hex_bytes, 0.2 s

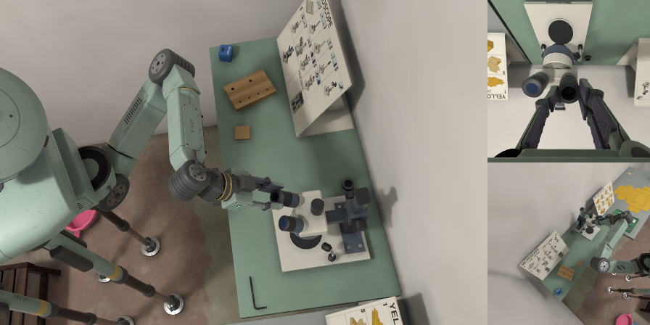R -24 1007 370, 71 70 8, -12 1 99, 35. Base. Camera 1295, -9 90 42, 100 10 0

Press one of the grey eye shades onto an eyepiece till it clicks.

80380281B800800800961800800800
